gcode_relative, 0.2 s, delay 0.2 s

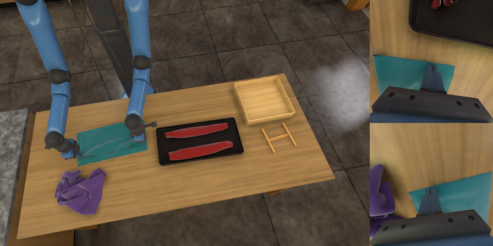R 573 -256 21, 0 0 -100, -100 -1 0, 2. L 544 100 22, -1 0 -100, 100 0 -1, 2. Base. Camera 1021 279 1121, -44 6 -90, 17 99 -2

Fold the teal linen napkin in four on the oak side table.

T1 G91 G1 X0.0 Y0.0 Z0.0 A0.0 B0.0 C0.0 S2.5
T2 G91 G1 X0.1 Y0.1 Z-0.5 A0.0 B0.0 C0.0 S3.0
